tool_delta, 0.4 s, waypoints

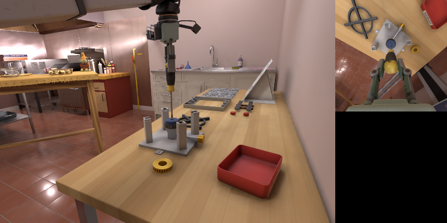R 8 33 648, 0 100 0, 17 0 -99, 32. Base. Camera 311, -1 28 96, 100 4 0

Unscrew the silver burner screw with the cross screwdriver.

R501500504500499456468 B500500500
